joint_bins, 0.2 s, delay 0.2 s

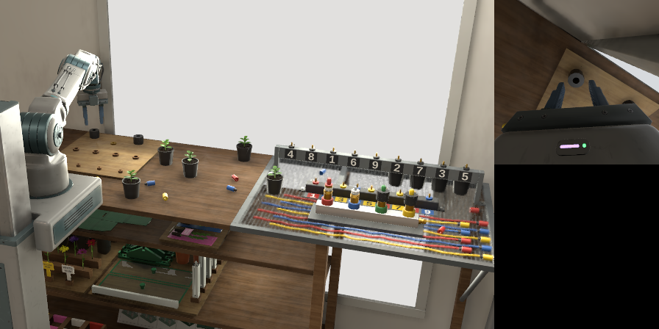R joints -10 74 22 35 -23 73 -12, 749 200 75, -1 -1 -100, 58 -81 0, 47. Torso joints 598. Base. Camera -1420 -979 962, 89 23 -40, 26 -96 3

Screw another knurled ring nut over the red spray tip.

128 128 128 129 128 127 128 108 128 128 128 128
